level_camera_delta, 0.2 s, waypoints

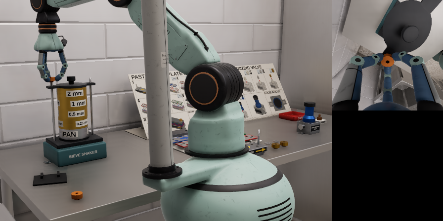R -393 161 1379, 1 100 0, 65 -1 -76, 22, tips 0 -19 145, 17 10 145, -17 10 145. Base. Camera 460, 0 20 98, 100 0 0

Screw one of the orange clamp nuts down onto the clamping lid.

R500508500500500500495t500530481i467476472m533477473 B500500500
